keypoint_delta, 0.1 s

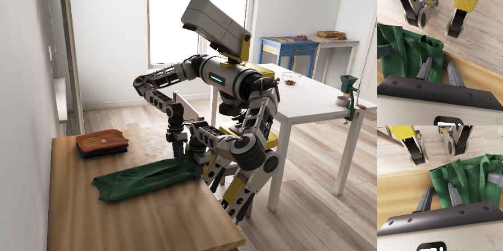R -21 694 1228, 10 99 -11, 47 -15 -87, 40. L 48 694 1094, -4 99 14, 48 14 -86, 39. Base. Camera 710, 1 41 91, 100 -3 0

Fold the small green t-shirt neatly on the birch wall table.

R500502500506498488499498502 L500502500493499513500498500 B500500500
